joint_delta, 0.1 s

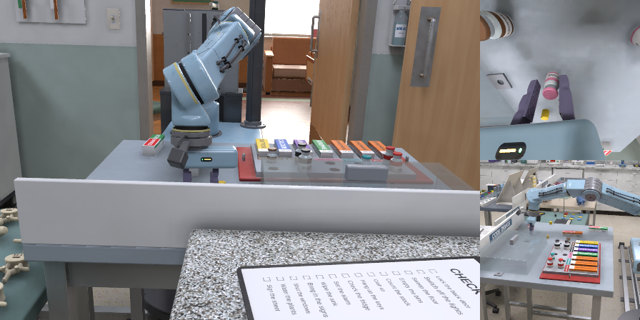R joints -23 65 -46 56 -112 -80 0, 754 61 888, 11 1 -99, 10 -99 0, 32. Torso joints 488. Base. Camera 1495 142 1189, -95 0 -30, -1 100 3

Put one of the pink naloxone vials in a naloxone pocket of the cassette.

R500499500500500499501487 B500500500
